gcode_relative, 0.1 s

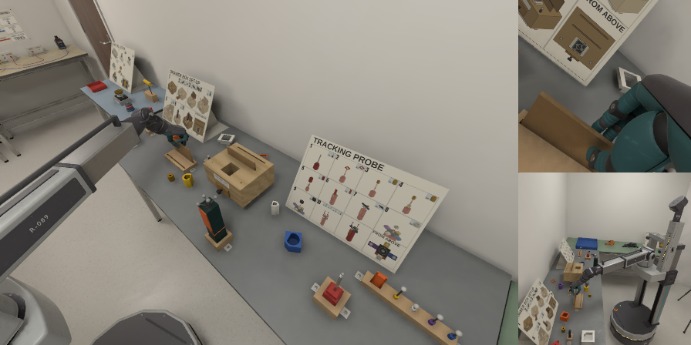R 843 146 93, -1 0 -100, 94 -34 -1, 13, tips 16 34 122, 24 62 123, 6 62 123, -8 31 78, -18 32 70. Base. Camera 202 -598 756, 63 33 -70, 41 -91 -6

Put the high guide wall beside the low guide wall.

G91 G1 X0.0 Y0.0 Z0.0 A0.0 B0.0 C0.0 S8.3
M100 (thumb) -0.4 2.5 0.0
M100 (index) 0.0 -3.0 -0.7
M100 (middle) 0.0 -3.0 0.0
